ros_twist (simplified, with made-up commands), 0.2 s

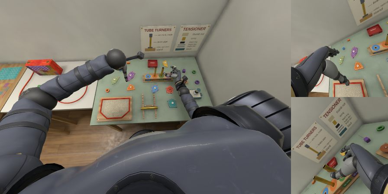R 535 -362 902, 86 48 -17, 48 -87 -5, 56, tips 17 0 125, 14 99 125, 7 43 74, -10 40 66, -21 39 60. L 518 -28 1036, 0 0 -100, -100 0 0, 96, tips 15 12 123, 21 -106 124, 4 -106 125, -13 -107 122, -28 -104 102. Base. Camera 108 -21 1500, 41 -14 -90, -33 -94 0

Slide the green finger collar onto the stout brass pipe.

right_twist: {linear: {x: 0.000, y: 0.000, z: 0.000}, angular: {x: 0.00, y: 0.00, z: 0.00}}
right_gripper: {position: 0.071}
right_thumb: {thumb_x: -0.015, thumb_y: -0.007, thumb_z: -0.002}
right_index: {index_x: 0.000, index_y: 0.000, index_z: 0.000}
right_middle: {middle_x: 0.000, middle_y: 0.000, middle_z: 0.000}
right_ring: {ring_x: 0.000, ring_y: 0.000, ring_z: 0.000}
right_little: {little_x: 0.000, little_y: 0.000, little_z: 0.000}
left_twist: {linear: {x: 0.000, y: 0.000, z: 0.000}, angular: {x: 0.00, y: 0.00, z: 0.00}}
left_gripper: {position: 0.096}
left_thumb: {thumb_x: 0.000, thumb_y: 0.000, thumb_z: 0.000}
left_index: {index_x: 0.000, index_y: 0.000, index_z: 0.000}
left_middle: {middle_x: 0.000, middle_y: 0.000, middle_z: 0.000}
left_ring: {ring_x: 0.000, ring_y: 0.000, ring_z: 0.000}
left_little: {little_x: 0.000, little_y: 0.000, little_z: 0.000}
cmd_vel: {linear: {x: 0.000, y: 0.000}, angular: {z: 0.00}}
